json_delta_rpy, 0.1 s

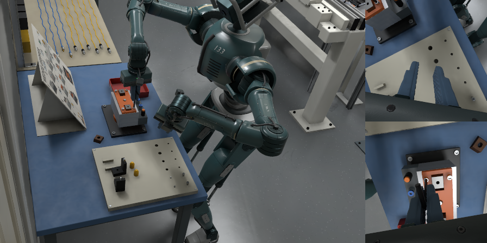R 427 18 151, 0 0 -100, 100 10 0, 5. L 369 220 156, 0 -48 -88, -77 56 -31, 24. Base. Camera 821 1250 1155, -34 -68 -65, -93 34 13

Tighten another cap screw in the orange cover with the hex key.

{"right": {"position": {"x": 0.0, "y": 0.0, "z": 2.7}, "rotation": {"roll": 0.0, "pitch": 0.0, "yaw": 8.4}, "grip": 0.00}}
